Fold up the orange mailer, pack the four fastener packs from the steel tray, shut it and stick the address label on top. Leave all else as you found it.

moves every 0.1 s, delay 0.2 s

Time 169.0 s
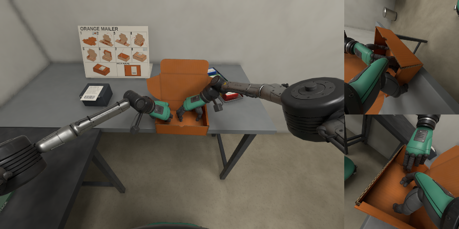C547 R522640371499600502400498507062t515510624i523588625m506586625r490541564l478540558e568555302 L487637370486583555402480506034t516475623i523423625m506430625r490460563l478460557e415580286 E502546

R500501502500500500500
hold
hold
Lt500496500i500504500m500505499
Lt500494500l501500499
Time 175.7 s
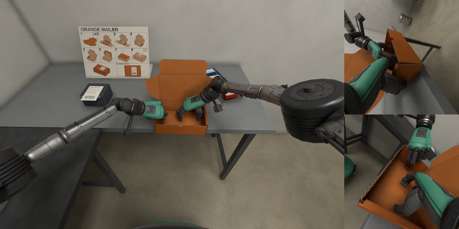C547 R522641372498600503400498507063t513509624i522587625m506587625r490541564l478540558e568556303 L484636371504583555400502505008t515466623i522442623m506443624r490457555l478459554e411583283 E502546

L495510501498500506500m501520489l500499498
L496508501499500506500
L496505501499499506500
L496503501499499507500
L496500502500499507500
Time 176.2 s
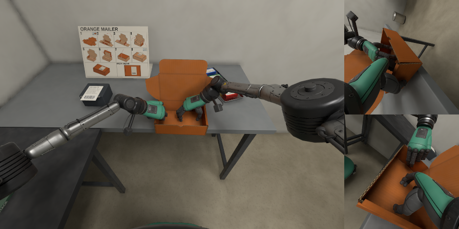C547 R522640371498600503400498506063t514509624i523587625m506587625r490541564l478540558e568555302 L484637371497584555400492506003t515462623i521444624m506444624r490457555l478458551e411581283 E502546

L496499502500499506500
hold
Li499518492r500500499
hold
hold
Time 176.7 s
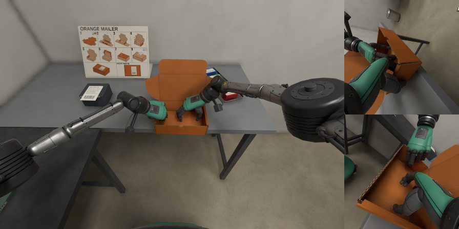C547 R522640371498600502400498506063t514509624i523587625m507587625r490541564l478540558e568555302 L484636370490583554401484505003t516462623i521443624m506444624r490457556l478458551e412580284 E502546

L494500503500500498500t503466481i495515493m498518490
L494499503499500494500t501473487i495512495m499514493
L493499503499500492500t500479490i497509496m498512494
L493498503499499491500t499483493i499508497m497511495
L493498503499499491500t499486494i499508497m498510495
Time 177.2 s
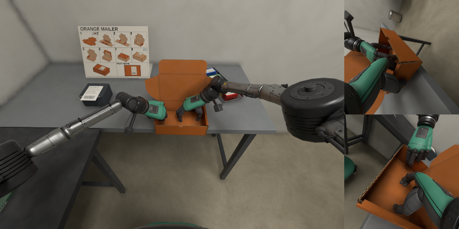C547 R522640371498600502400498506063t514509624i523587625m507587625r490541564l478540558e568555302 L483636370494584554401489506004t518462623i523443624m508444625r490457555l478458551e411581284 E502546

L494497504499499491500t500489496i499508497m500510495
Lt500491497i499508497m500510495
Lt500492497i499507497m499512494
L496498504t500493497
Lt500494498
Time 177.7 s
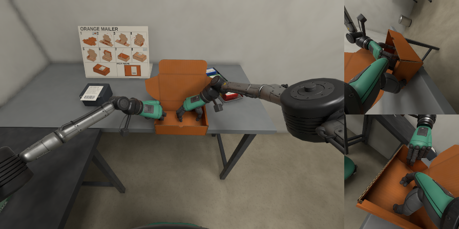C547 R522640371498600502400498506063t514509624i523587625m507587625r490541564l478540558e568555302 L483636370506585553400503506005t516461622i523441625m507441626r490457555l478458551e409582281 E502546

Li499507498m498511494
L496500504t500495498
L496503504i499506498
L496505504
L496508504m500511495
L495511504
L495513504
L495516504r500500501
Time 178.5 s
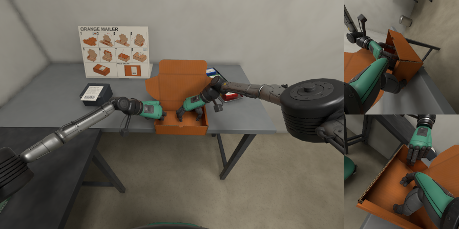C547 R522641371498600503400498506063t514509624i523587625m506587625r490541564l478540558e568555302 L483636370507584553400504506005t516461622i523441624m506441625r490457555l478458551e409582281 E502546

L495519503
L494521503t500492497i499503499m499507497
L494522503498500501500
L494522503
L494523503
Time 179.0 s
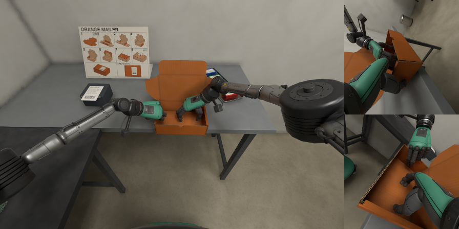C547 R522641372498600503400498506063t513509624i523587625m506587625r490541564l478540558e568556303 L483637371507584554400505505005t516462623i523442624m507442625r490456555l478458551e410583281 E502546

hold
hold
R502511499498500498500 L494522503t502481493i499509497m499512494r500501502l501500501
R502501499498502498500r500500501l500499501 L494521503t504468484i498516494m498519490
R501490501498503499500i501498501 L494520503t505464480i497518492m498521488
R500478503499503499500m500499500r500500502 L494519503t505464479i497519492m497522488r500500501
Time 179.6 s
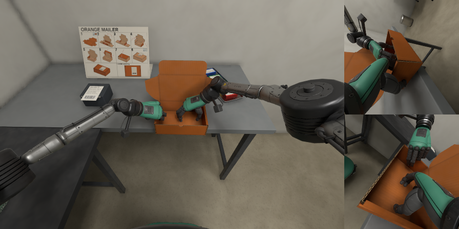C547 R522641371499600503400498507064t513509624i522588625m506587625r490541564l478540558e568555303 L483637371508583555400505506005t516462622i523442624m506442625r490456555l478458551e410583281 E502546

R499466504m500499500r500500501 L495518502498500501500l500500499
R501460503499501500500 L495517502t505464479
R507458501498505502500 L495516502i492517492
R514461497496510503500 L494515502
R521468494495514505500 L495514502
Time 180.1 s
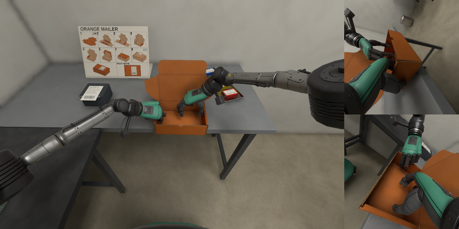C547 R522628370500600502401499511063t515508624i523586626m506586625r490540566l478539559e576544302 L483637370508583555400506506003t516461622i530444624m507443625r490456555l478458551e409583280 E502546

R525474492494516506500 L495513502
R526478492494518506500 L495512502
R526478492494518506500 L495511502499499501500
R528480490494517506500e533488476 L495510502
R531481488494517506500e536493471 L495509502500500501500
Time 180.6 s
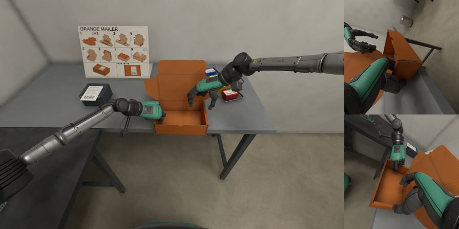C547 R531612366492600497405493530063t515508624i523586626m506586625r490540566l478539559e592531295 L483637370508583554400506506003t516461622i527443625m507443625r490456555l478458551e409583280 E502546

R537485485495517506500e539499465 L496508502
R543487482497517506500e542504457 L496507502
R548491480498517505500e539507454 L496506502
R549493479498516505500e535510452 L496505501
R549496478498515505500e530512450 L497504501
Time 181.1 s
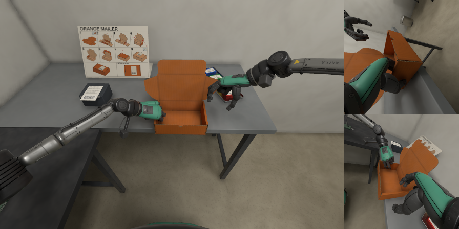C547 R549602358478597493422487561063t515508624i523586626m506586625r490540566l478539559e611528278 L483636370508583555400506506003t516461622i527443625m507443625r490456555l478458551e409583279 E502546

R546495480499514505500e524513452 L497503501
R530497487499510503500
L499503500
R500500500 L499503500500500500500
hold
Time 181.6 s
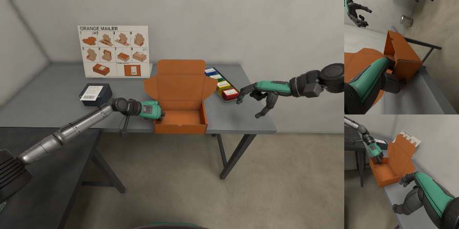C547 R571599348470595498440482578063t515508624i523586626m506586625r490540566l478539559e625533255 L482636370508583555400506506003t516461622i527443625m507443625r490456555l478458551e409583279 E502546

hold
hold
R498499501501499501500
R493497504503499502500
R488495507505499503500
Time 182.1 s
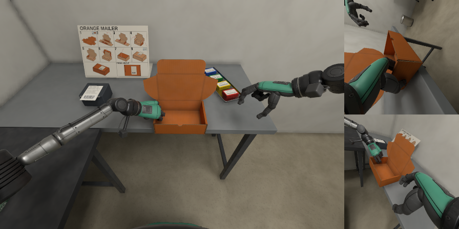C547 R572598347469595497441483579063t515508624i523586626m506586625r490540566l478539559e625533255 L482636370508583555400506506003t516461622i527443625m507443625r490456555l478458551e409583279 E502546

R483493509507499504500
R479490511509499505500
R475487513511499506500e498509504
R473485515513499507500e498511505
R471483517514501508500e498513505
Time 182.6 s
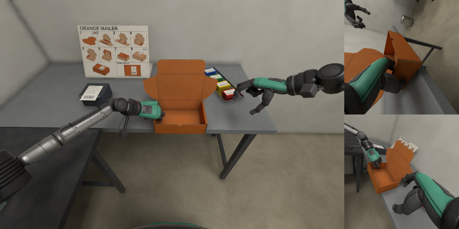C547 R565595351464593506441472576063t515508624i523586626m506586625r490540566l478539559e624534256 L482636370508583555400506506003t516461622i527443625m507443625r490456555l478458551e409583279 E502546

R471479518515502509500
R472479518515504510500
R475478518515506510500
R479478519514509509500
R484479518513512508500
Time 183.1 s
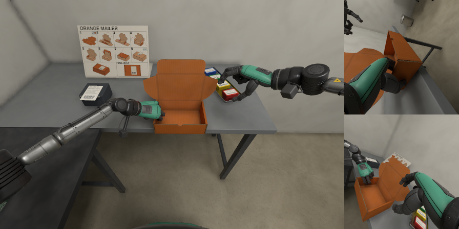C547 R551586360453584528447448567063t515508624i523586626m506586625r490540566l478539559e623540259 L482636370508583555400506506003t516461622i527443625m507443625r490456555l478458551e409583279 E502546

R490480518511514507500
R497484516509516506500
R504489515506517505500e497527495
R511496511503519504500e496529493
R519502508499519501500e496528491
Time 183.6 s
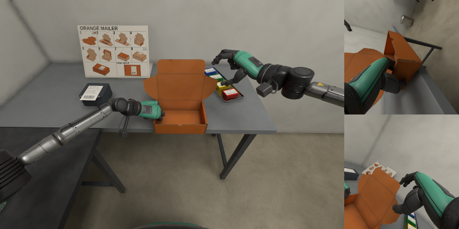C547 R545575370452569554469429563063t515508624i523586626m506586625r490540566l478539559e622549260 L482636370508583555400506506003t516461622i527443625m507443625r490456555l478458551e409583279 E502546

R524508504495519499500e497525489
R528515499491518498500e497525487
R531521494489517497500e497523485
R533525488486515496500e497522482
R533528482484513495500e497520481
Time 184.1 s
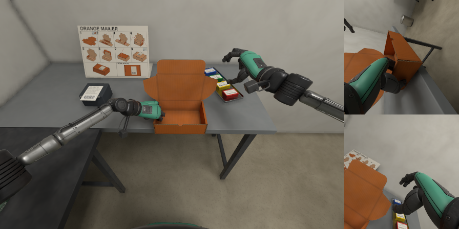C547 R555578373471572563491432573063t515508624i523586626m506586625r490540566l478539559e620562256 L482636370508583555400506506003t516461622i527443625m507443625r490456555l478458551e409583279 E502546

R532530477482511494500e497518480
R530530473482508494500e497516479
R528529470481505494500e498513479
R526528467481503494500e498511479
R524525466482502495500e498509480
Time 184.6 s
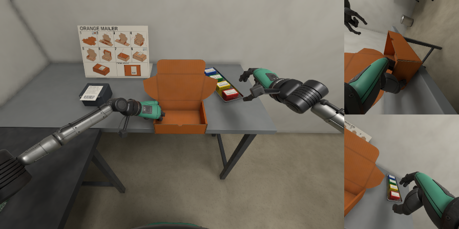C547 R572593363489589545504455589063t515508624i523586626m506586625r490540566l478539559e619571246 L482636370508583555400506506003t516461622i527443625m507443625r490456555l478458551e409583279 E502546

R521520466483500495500e499506480
R518518468485499496500e499505483
R515514470486498497500e499504485
R512512474488498497500e499503487
R510508478490498498500e499501489
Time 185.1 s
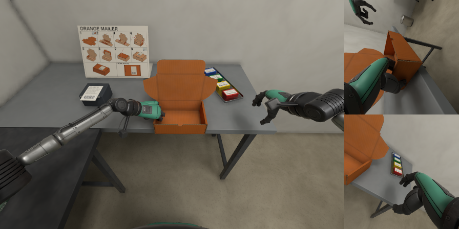C547 R584605344497599517503483599063t515508624i523586626m506586625r490540566l478539559e618575235 L482636370508583555400506506003t516461622i527443625m507443625r490456555l478458551e409583279 E502546

R507507483493499498500e499500492
R505504488495499499500e500500494
R502502494497499499500e500500498
R501500498
hold
